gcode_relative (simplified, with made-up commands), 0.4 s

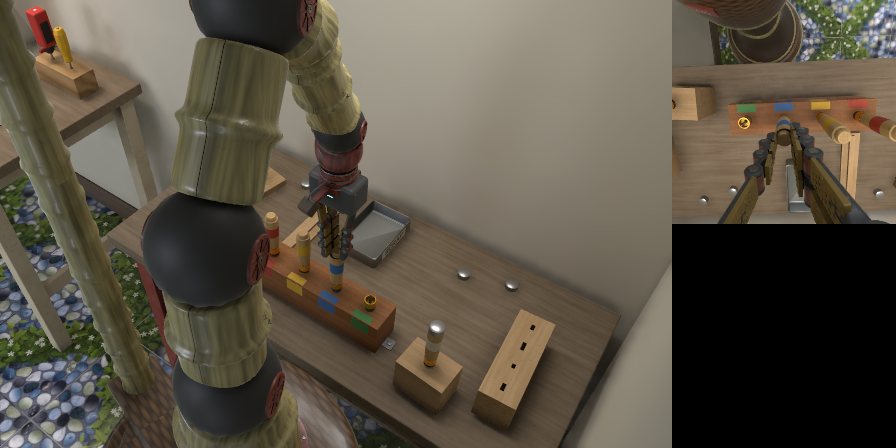R 388 219 1008, 0 0 -100, -25 97 0, 18. Camera -124 -368 1871, 46 53 -72, 76 -65 1

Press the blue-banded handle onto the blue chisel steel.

G91 G1 X2.1 Y1.1 Z10.6 A-0.2 B-0.1 C0.0 S32.4
